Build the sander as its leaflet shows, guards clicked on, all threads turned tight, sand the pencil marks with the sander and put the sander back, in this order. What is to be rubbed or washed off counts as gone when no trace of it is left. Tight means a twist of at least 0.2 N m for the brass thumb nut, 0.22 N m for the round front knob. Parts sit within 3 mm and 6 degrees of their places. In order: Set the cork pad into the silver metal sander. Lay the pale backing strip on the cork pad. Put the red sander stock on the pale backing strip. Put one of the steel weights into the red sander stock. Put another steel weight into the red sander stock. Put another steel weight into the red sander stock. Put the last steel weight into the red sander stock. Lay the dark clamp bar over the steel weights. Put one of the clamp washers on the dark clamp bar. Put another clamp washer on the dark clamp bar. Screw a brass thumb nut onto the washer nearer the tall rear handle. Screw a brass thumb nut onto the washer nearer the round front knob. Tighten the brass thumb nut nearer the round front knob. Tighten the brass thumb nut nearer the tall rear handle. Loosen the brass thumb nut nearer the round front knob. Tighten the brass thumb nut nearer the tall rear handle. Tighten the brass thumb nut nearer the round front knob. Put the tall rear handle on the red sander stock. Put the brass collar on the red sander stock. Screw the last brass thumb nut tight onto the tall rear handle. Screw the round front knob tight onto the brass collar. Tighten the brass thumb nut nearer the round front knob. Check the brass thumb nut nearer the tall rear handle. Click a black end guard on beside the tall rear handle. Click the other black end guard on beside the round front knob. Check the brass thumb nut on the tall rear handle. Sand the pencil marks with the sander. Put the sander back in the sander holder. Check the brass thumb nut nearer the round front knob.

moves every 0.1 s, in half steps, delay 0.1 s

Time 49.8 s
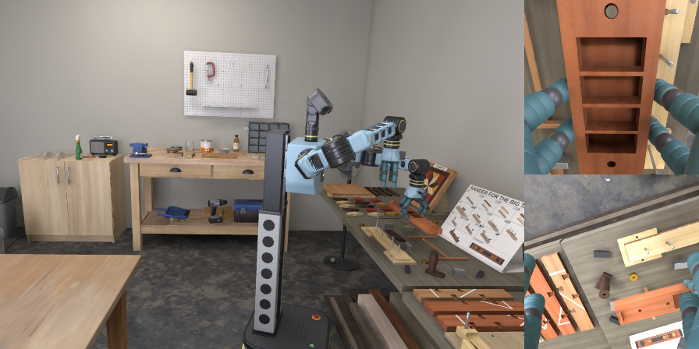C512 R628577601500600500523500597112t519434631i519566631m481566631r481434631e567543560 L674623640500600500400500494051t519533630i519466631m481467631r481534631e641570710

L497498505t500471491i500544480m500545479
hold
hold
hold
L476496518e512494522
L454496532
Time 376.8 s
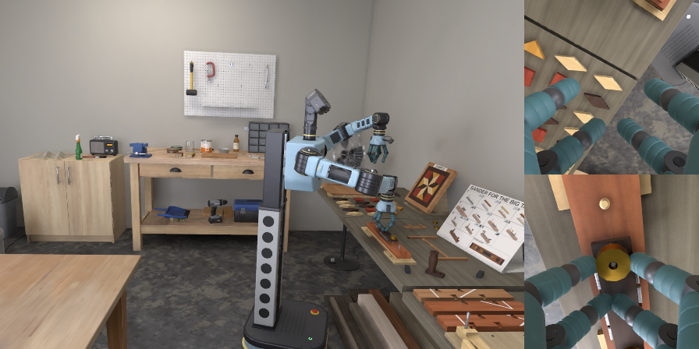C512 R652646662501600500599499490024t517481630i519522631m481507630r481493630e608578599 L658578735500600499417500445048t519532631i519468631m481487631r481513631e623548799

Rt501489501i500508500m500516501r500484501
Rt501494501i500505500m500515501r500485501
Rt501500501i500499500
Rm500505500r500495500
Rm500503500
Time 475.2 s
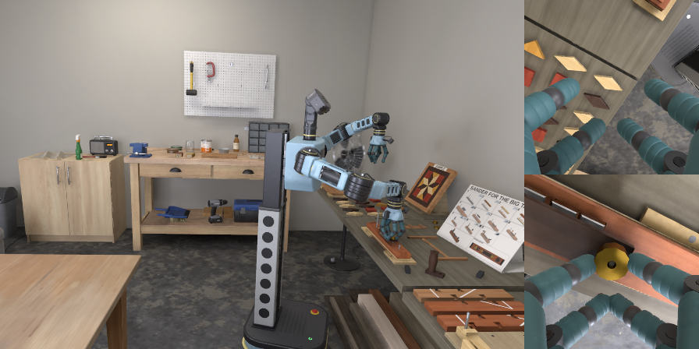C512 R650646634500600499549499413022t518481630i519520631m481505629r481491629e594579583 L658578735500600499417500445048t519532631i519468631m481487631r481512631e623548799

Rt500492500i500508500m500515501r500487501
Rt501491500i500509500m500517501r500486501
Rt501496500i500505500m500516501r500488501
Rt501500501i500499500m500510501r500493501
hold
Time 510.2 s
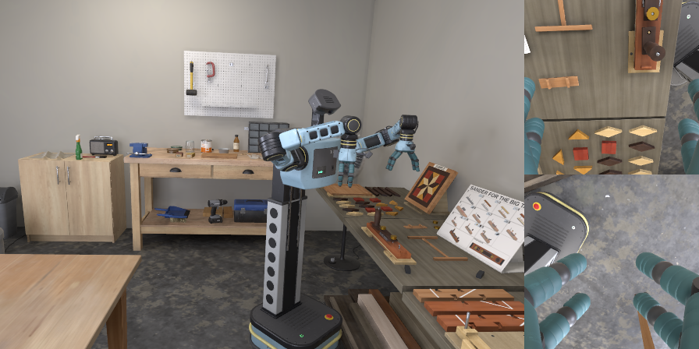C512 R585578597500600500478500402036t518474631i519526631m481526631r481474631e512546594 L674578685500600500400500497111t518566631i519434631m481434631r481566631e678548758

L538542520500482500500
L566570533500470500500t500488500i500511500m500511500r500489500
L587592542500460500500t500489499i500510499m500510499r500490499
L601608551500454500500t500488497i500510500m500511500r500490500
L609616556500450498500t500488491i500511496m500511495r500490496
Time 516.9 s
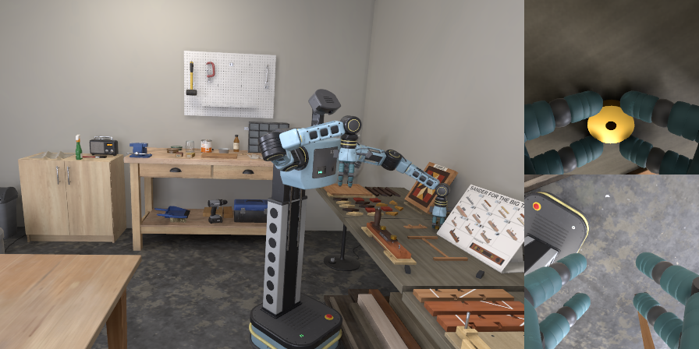C512 R585578597500600500478500403036t518474631i519526631m481526631r481474631e512546594 L743666717500600500457500410008t519512609i519488609m481487609r481512609e681579750

Lt500502500i500505500m500505500r500495500
Li500505500m500505500r500495500
Li500505500m500505500r500495500
Li500505500m500506500r500495500
Lt500497499i500503498m500503498r500497498
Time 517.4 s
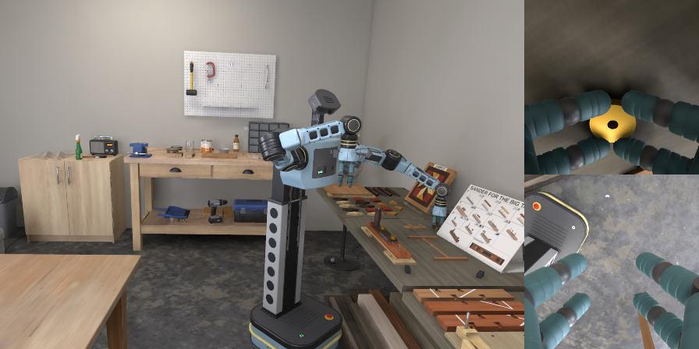C512 R585577597500600500478500403036t518474631i519526631m481526631r481474631e512546594 L743666717500600500457500410005t519514610i519492610m481492610r481509611e681579750

Lt500495497i500505495m500505495r500494495
Lt500494497i500507494m500506494r500492494
Lr500492494
hold
L498500500
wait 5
L498492500
L498482500
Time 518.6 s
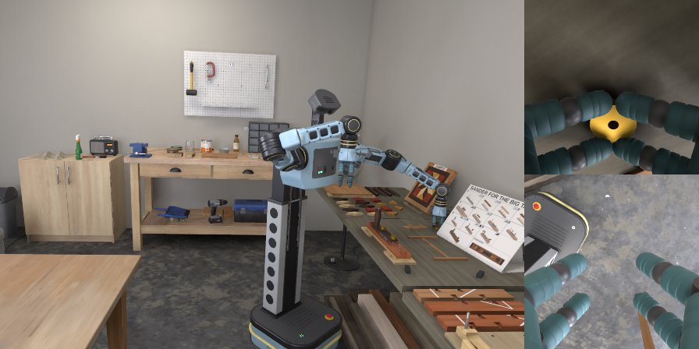C512 R585578597500600500478500403036t518474631i519526631m481526631r481474631e512546594 L743666717500600500457500410001t519510608i519492609m481493609r481509610e681579750

L498468500
L493458504
L471464515500504500500
L444474524500510500500
L410478504500528500500
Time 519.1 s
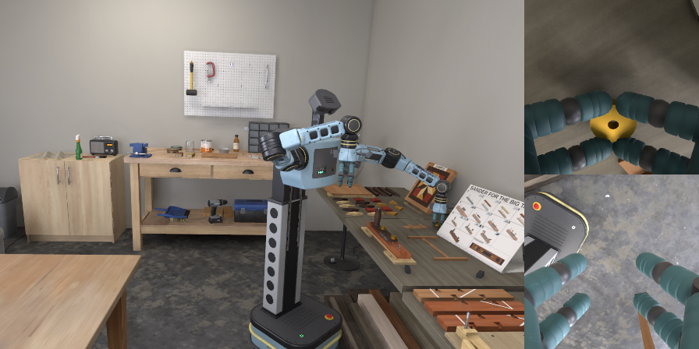C512 R585578597500600500478500403036t518474631i519526631m481526631r481474631e512546594 L741661718500600500456500410001t519510608i519493609m481493609r481509610e681575757

L385474469500546500500
L376468422500562502500
L377462386500570502500e503486495
L382462364500570502500e514486466
L386462355500568502500e520488446
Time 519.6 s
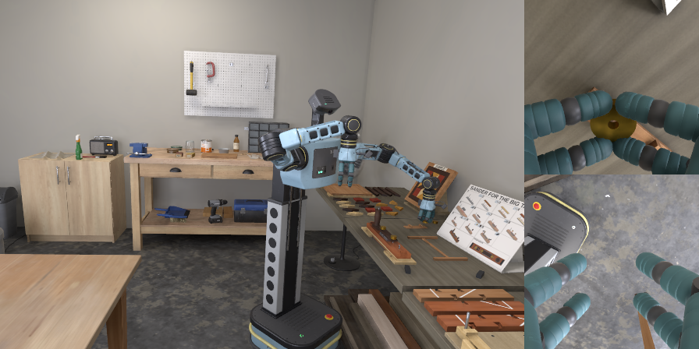C512 R585577597500600500478500403036t518474631i519526631m481526631r481474631e512546594 L720655708501600500428501430001t519510608i519493609m481493609r481509610e679571764

L385466353499560502500e524492424
L384468356499554502500e524492412
L382470356499544502500
L382472356500536500500
L382476356500530500500
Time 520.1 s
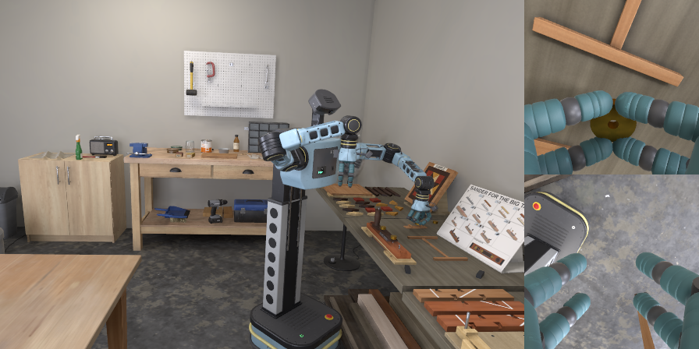C512 R585577597500600500478500403036t518474631i519526631m481526631r481474631e512546594 L698649679500600500407500462001t519510608i519493609m481493609r481509610e683570748

L382478356500526500500e500498368
L380478357499524502500e490498360
L382478356498522500500e477496357
Re503504497 L382478358498522500500e464502356
L383478360498522500500e450506358
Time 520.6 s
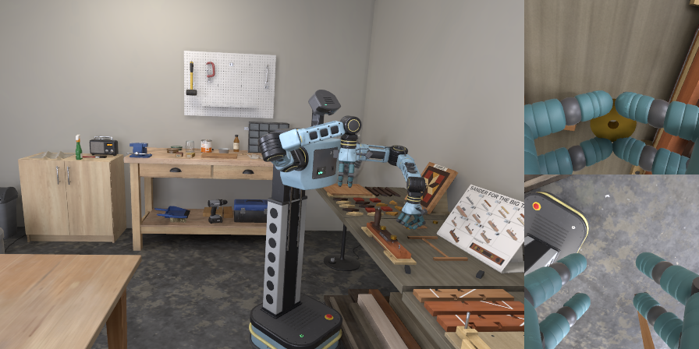C512 R585578597500600500478500403036t518474631i519526631m481526631r481474631e512547594 L675645650500600501402500479001t519510608i519493609m481493609r481509610e681569721

L389484369498520500500e439506363
L399492383498518500500
L428510417498514500500
L456522449
L482524478
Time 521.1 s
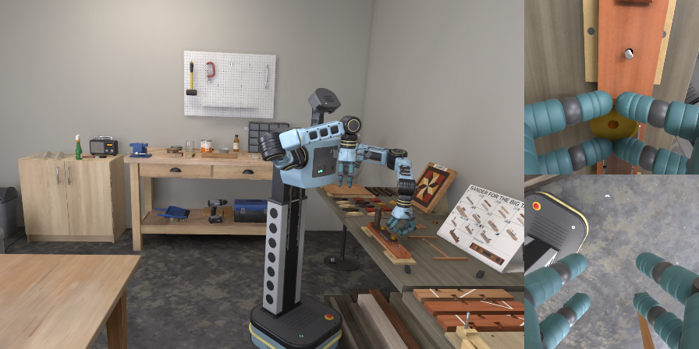C512 R585578596500600500478500403036t518474631i519526631m481526631r481474631e512546593 L656643627500600501400500491001t519510608i519493609m481493609r481509610e670571699

hold
hold
hold
hold
hold
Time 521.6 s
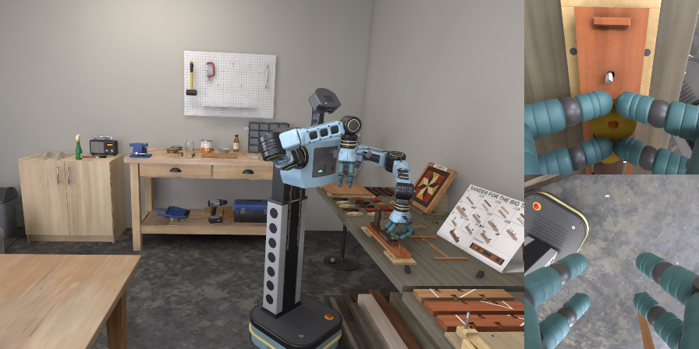C512 R585578596500600500478500403036t518474631i519526631m481526631r481474631e512546593 L654646625500600500400500492001t519510608i519493609m481493609r481509610e669573698

hold
L501498506
hold
L501498506
hold
hold
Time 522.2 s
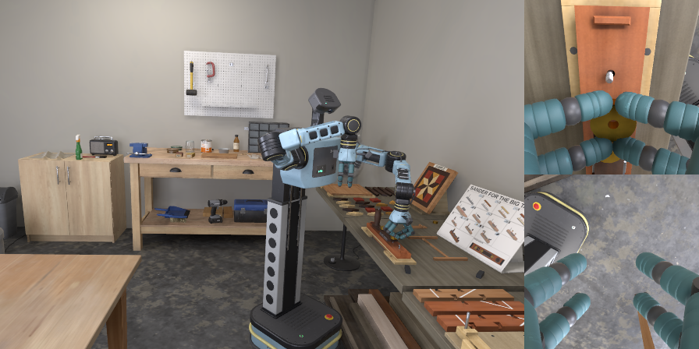C512 R585578596500600500478500403036t518474631i519526631m481526631r481474631e512546593 L655646625500600500400500492001t519510608i519493609m481493609r481509610e669573698

L505506486
L507514471
L507520469498502500500
L505522478
L503516489
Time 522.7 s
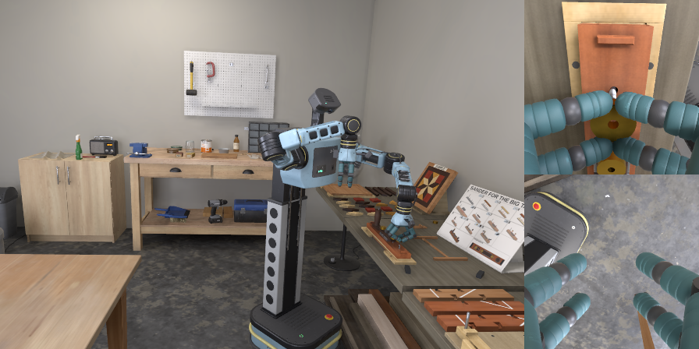C512 R585578596500600500478500403036t518474631i519526631m481526631r481474631e512546593 L656649621500600500400500493001t519510608i519493609m481493609r481509610e666575695

hold
hold
hold
hold
L499502502
L497506503
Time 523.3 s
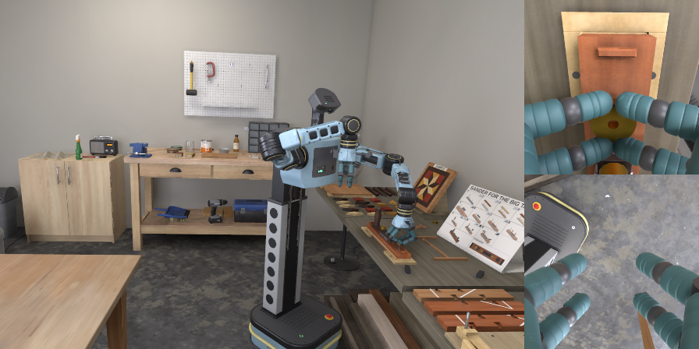C512 R585578596500600500478500403036t518474631i519526631m481526631r481474631e512546593 L656650620500600500400500493001t519510608i519493609m481493609r481509610e665576694

L497508503
L499510502
L499512504
L501512504
L501512504
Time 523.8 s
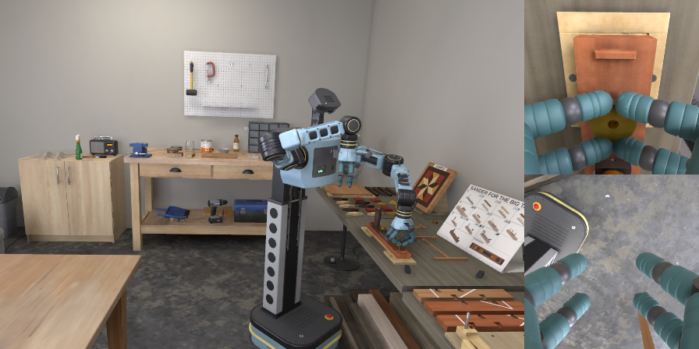C512 R585578596500600500478500403036t518474631i519526631m481526631r481474631e512546593 L656653620500600500400500493001t519510608i519493609m481493609r481509610e664577694

L500512502
L499512502
L499512502
L499512502
L500512502
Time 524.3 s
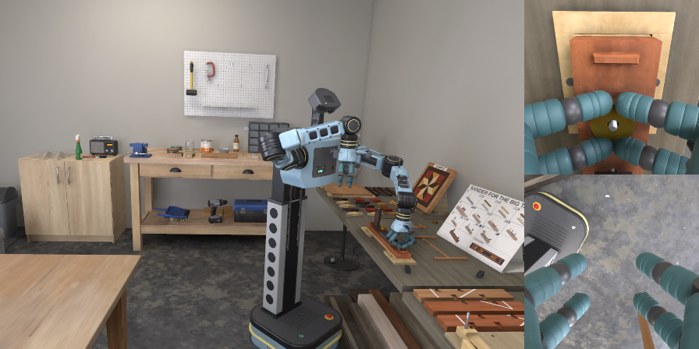C512 R585578596500600500478500403036t518474631i519526631m481526631r481474631e512546593 L656655620500600500400500493001t519510608i519493609m481493609r481509610e664579693

L501510504
L501506504500498498500
L500498502500500500500
hold
hold
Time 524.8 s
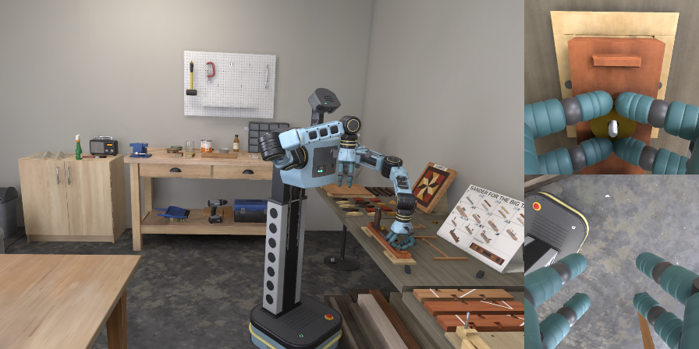C512 R585578596500600500478500403036t518474631i519526631m481526631r481474631e512546593 L656656620500600500400500493001t519510608i519493609m481493609r481509610e664579693

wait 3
Lm500506496
L499500504500498498500t500501499i500502496m500502497r500497496
Lt500507501i500493499m500492500r500506499
Lt500512501i500485499m500485500r500513499
L499498504500500500500t500513502i500484501m500484501r500514500
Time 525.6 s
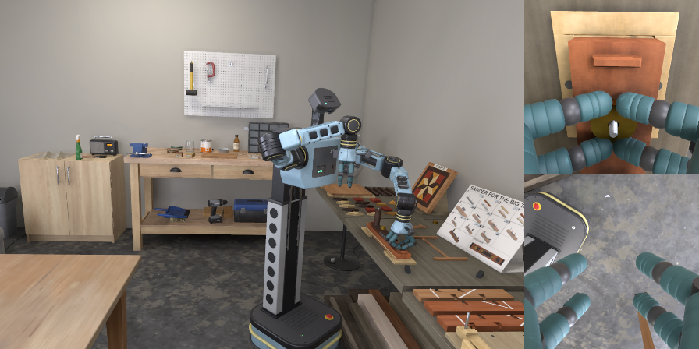C512 R585578596500600500478500403036t518474631i519526631m481526631r481474631e512546593 L656656620500600499400500492006t519513608i519490608m481491608r481511609e664579693

Li500487501m500487501r500513500
L500498502t500503500i500494500m500494500r500506500
Li500498500m500498500r500502500
hold
Li500501500
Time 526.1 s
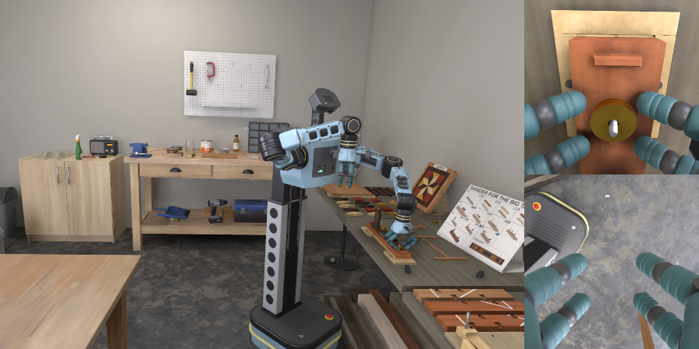C512 R585578596500600500478500403036t518474631i519526631m481526631r481474631e512546593 L656656620500600500400500492031t519523609i519476609m481476609r481524609e664579693

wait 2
Lt500501502i500499502m500499502r500501502
Lt500509512i500491512m500491512r500509512
Lt500523520i500475520m500476520r500524520
Lt500537520i500467521m500467521r500533521
Lt500537514i500469513m500468514r500534515
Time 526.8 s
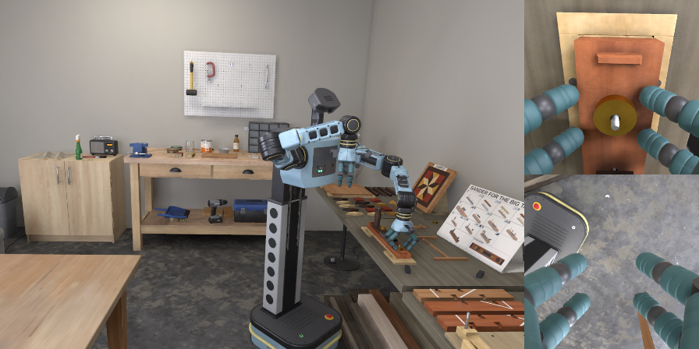C512 R585577597501600500478500402036t518474631i519526631m481526631r481474631e512545593 L656652620500600498400500492057t518531625i519458627m481458627r481536625e664578694

Li500476504m500476504r500530505
Lt500530501
Lt500512497m500493499r500507499
Lt500504499
L500486518
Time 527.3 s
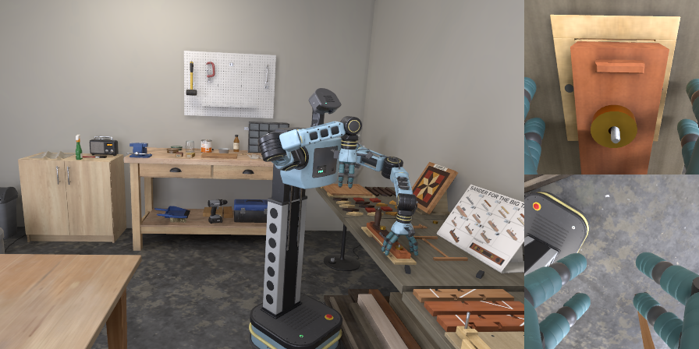C512 R585578596500600500478500403036t518474631i519526631m481526631r481474631e512546593 L656656619500600500400500492111t518567631i519434631m481434631r481566631e664579693

L505472538
L511452563
L517428593
L520408615
L523394628e569436619
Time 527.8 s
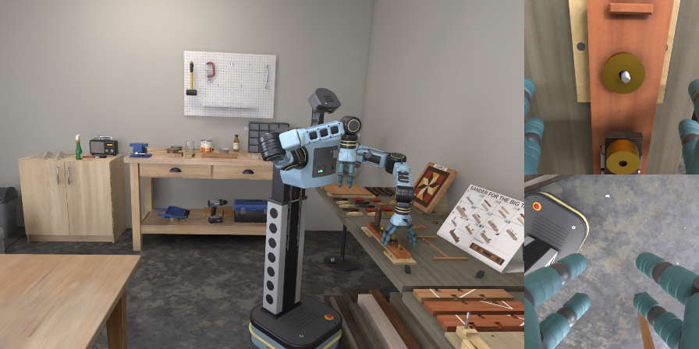C512 R585578596500600500478500403036t518474631i519526631m481526631r481474631e512546593 L658647632501600499400501493111t518566631i519434631m481434631r481566631e674573705

L524384630
L526378630
L526372623
L527370619
L528366615
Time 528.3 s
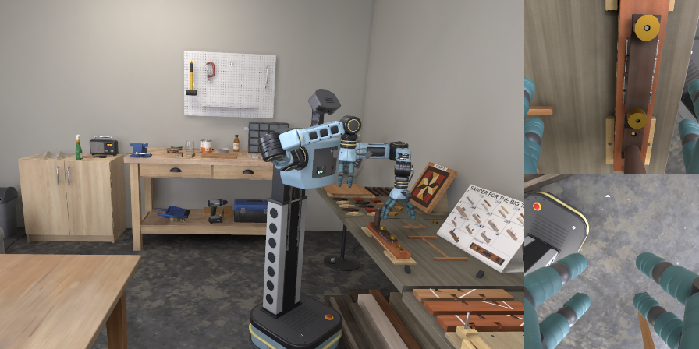C512 R585578596500600500478500403036t518474631i519526631m481526631r481474631e512546593 L663623656501600498400501492111t518566631i519434631m481434631r481566631e682561731

L529360608e499456603
L530356604e492458593
L530352598e487460581
L528356590e484464570
L526360580e484468551
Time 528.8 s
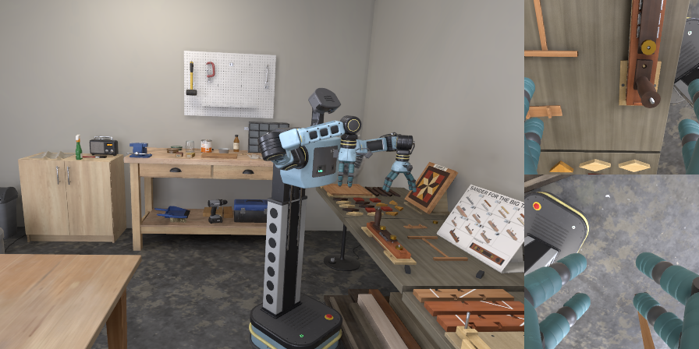C512 R585578597500600500478500403036t518474631i519526631m481526631r481474631e512546593 L669595676501600498400501492111t518566631i519434631m481434631r481566631e681554751

L523378567504500501500e486470534
L517404551
L511434534
L505462519
hold
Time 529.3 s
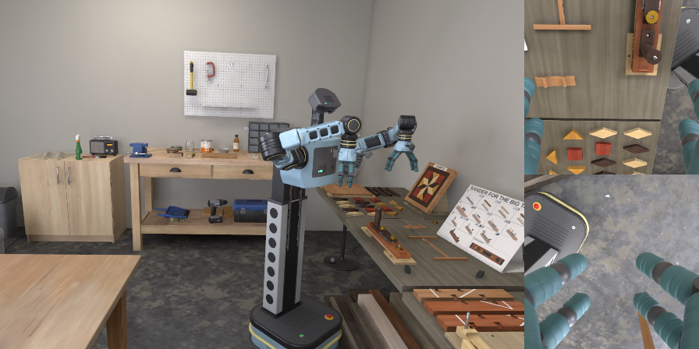C512 R585578597500600500478500403036t518474631i519526631m481526631r481474631e512546593 L673577685500600499400500492111t518566631i519434631m481434631r481566631e679549757

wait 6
L498500500
hold
hold
B500500501
B500500505
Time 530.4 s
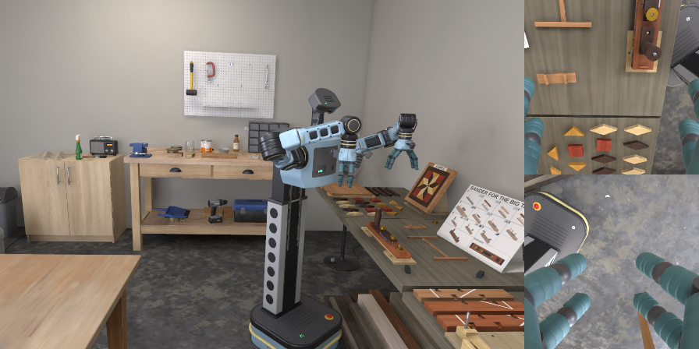C512 R585578597500600500478500403036t518474631i519526631m481526631r481474631e512546593 L673576685500600500400500492111t518566631i519434631m481434631r481566631e679549756

B500500512
B501501519
B501501526
B501501532
L499500502 B501501538
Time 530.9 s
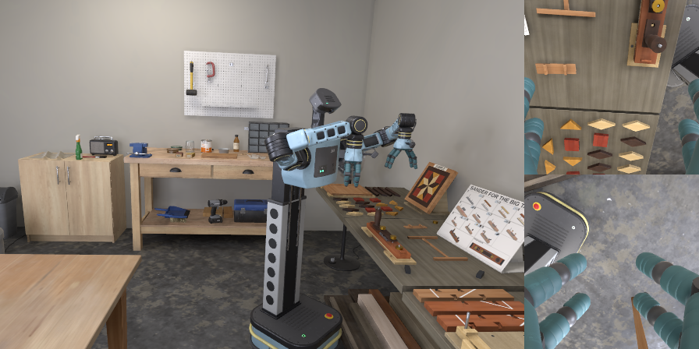C512 R594578599500600500485500401036t518474631i519526631m481526631r481474631e522546590 L675576694500600500401500485111t518566631i519434631m481434631r481566631e676549765

B502501544
B502501551
B502501556
B502502561
B502502566
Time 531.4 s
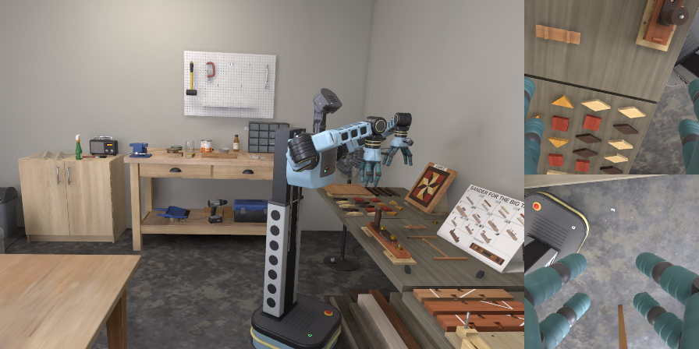C512 R616578607500600500504500400036t518474631i519526631m481526631r481474631e546546585 L677576715500600500406500467111t518566631i519434631m481434631r481566631e665549786

B502502571
B502502574
B502502578
B502502581
B503502583
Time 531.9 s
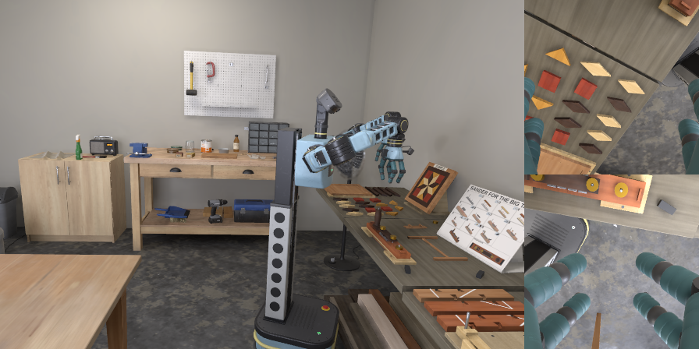C512 R643578626500600500531500405036t518474631i519526631m481526631r481474631e582546585 L673576747500600500418500442111t518566631i519434631m481434631r481566631e642549811

B503502585
B503502587
B502503588
B503503588
B503502588
